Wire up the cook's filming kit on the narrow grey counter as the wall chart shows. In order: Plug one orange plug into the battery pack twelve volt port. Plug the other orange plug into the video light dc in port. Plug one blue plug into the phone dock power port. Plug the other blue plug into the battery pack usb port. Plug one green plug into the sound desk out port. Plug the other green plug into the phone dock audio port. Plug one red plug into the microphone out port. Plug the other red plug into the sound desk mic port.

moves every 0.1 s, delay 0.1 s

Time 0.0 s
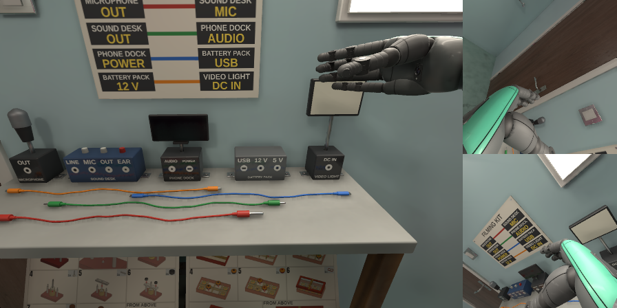C524 R536502331402517514514493599096t515488623i521606624m504606625r487607622l472604602e596571261 L398470291505508600597478497096t515512623i521394624m504394625r487393622l472396602e374519204 E501505

hold
R500497499e503496498 L500497499
R500491498e509487493 L500492497e500493499
R500484497501500500500e513477488 L500485496501500500500e499486497
R500478496e512470485 L500479496e499479495
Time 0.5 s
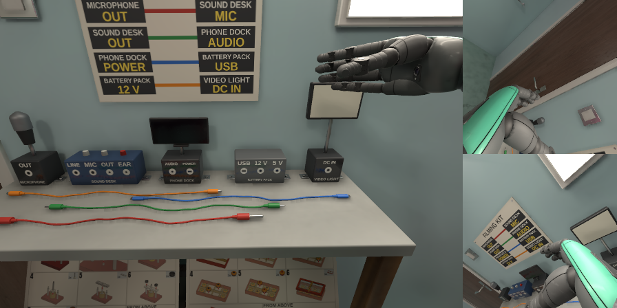C523 R536502332402517514514493599096t515488623i521606624m504606625r487607622l472604602e598571261 L398470292505508600597478497096t515512623i521394624m504394625r487393622l472396602e374520205 E501505

R501475497e510466485 L500475497e500472492
R501472499e509463487 L500472498e502468489
R500476500500500500500e506467489 L500476499500500500500e501471490
R500477500e503470490 L500478500e501473491
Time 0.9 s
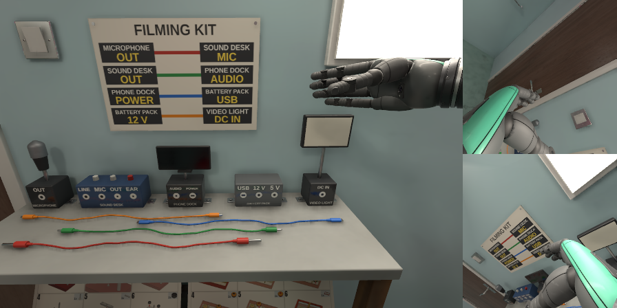C520 R536503338402517514513492599096t515488623i521606624m504606625r487607622l472604602e603569263 L398472297505507600597478497096t515512623i521394624m504394625r487393622l472396602e375521208 E501505

R500479501e502472490 L500479501e500473492
R500479500e502472490 L500478500e500473493
R500479500e502473491 L501479500e500474493
R500481500e501474492 L500481500e500475493
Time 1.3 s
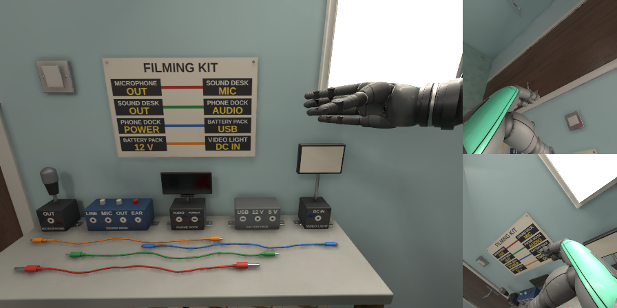C516 R536507344402517514513492599096t515488623i521606624m504606625r487607622l472604602e604569265 L398475303505507600597478497096t515512623i521394624m504394625r487393622l472396602e375522210 E501505

R500481500e501474492 L500481501e500475493
R500481501e501474492 L500480501e500474494
R500479501e501473493 L500479501e501473494
R500480501e501474493 L500480501e501474494
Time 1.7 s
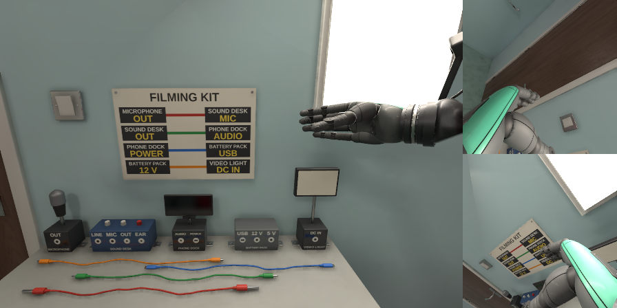C514 R536510350402516514513492599096t515488623i521606624m504606625r487607622l472604602e604570267 L399479309505507600597478497096t515512623i521394624m504394625r487393622l472396602e375523213 E501505

R501481501e501475493 L500480501e501475495
R501481501e501475494 L500480501e501475495
R500482501e501475494 L500481501e501476495
R500483501e501476494 L500483501e500477497
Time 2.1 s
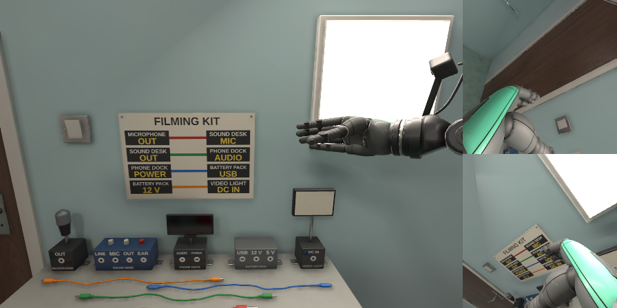C511 R536512355402516514513492599096t515488623i521606624m504606625r487607622l472604602e605569269 L399481315505507600598478497096t515512623i521394624m504394625r487393622l472396602e376522215 E501505

R500486501499500500500e501477493 L500486502499500500500e499480498
R500492501e502482493 L500491502e498486500
R500499502e502491496 L500497502e499495501
hold
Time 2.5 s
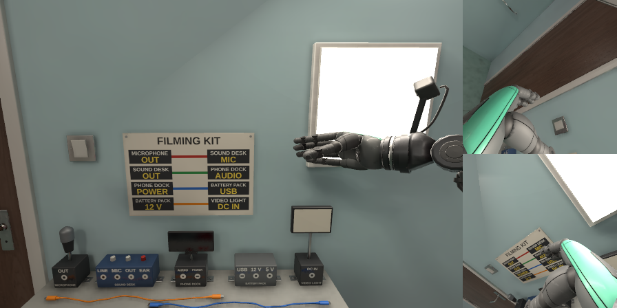C509 R536517359402517514513493599096t515488623i521606624m504606625r487607622l472604602e605569270 L399485319505508600598478497096t515512623i521394624m504394625r487393622l472396602e376523218 E501505

hold
hold
hold
hold
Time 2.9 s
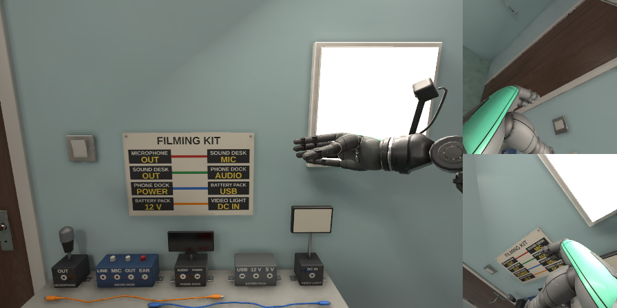C510 R536517359402517514513493599096t515488623i521606624m504606625r487607622l472604602e606568270 L399485319505508600597478497096t515512623i521394624m504394625r487393622l472396602e376522218 E501505

Li499500500m500507500r500502500
Li497500500m500533494r500520501l501508504
Li495500500m501555473r501551487l503537506
Li495500500m502551457r502562458l507561486
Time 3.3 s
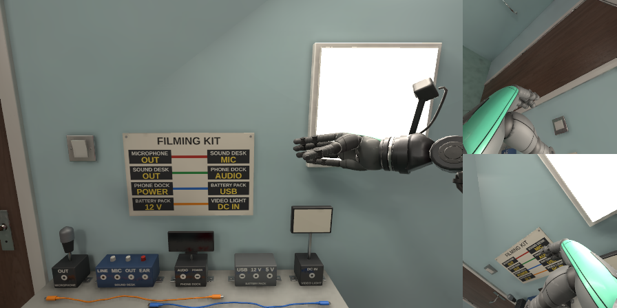C510 R536517359402517514513493599096t515488623i521606624m504606625r487607622l472604602e606568270 L399485319505508600597478497092t515512623i519394624m504416623r487406623l472401605e376522218 E501505

Lm502528461r502542447l506553460
Lm501508478r502515462l505527456
Lm500503492l501504474
Lm500500494l500500491
